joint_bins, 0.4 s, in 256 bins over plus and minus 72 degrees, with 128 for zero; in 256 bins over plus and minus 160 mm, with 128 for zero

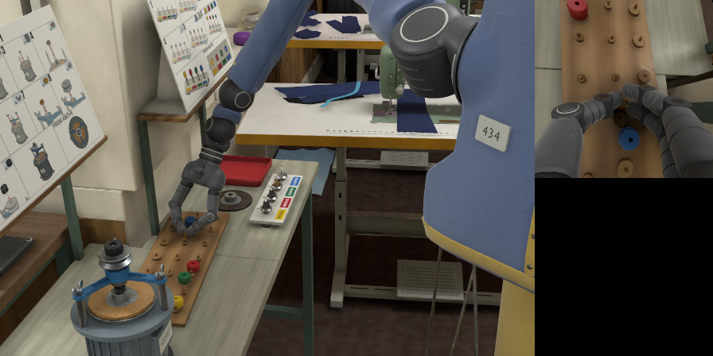R joints 56 120 -115 108 -3 14 133, 259 -833 36, 54 11 -83, 52 -82 23, 1, tips 0 -13 176, 15 6 176, -15 14 178. Torso joints 747. Base. Camera 1063 538 936, -55 -71 -44, -78 63 -4

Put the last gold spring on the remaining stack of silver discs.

128 129 129 129 128 128 128 0 128 128 128 128 128 128 128 127 127 128 128 128 128
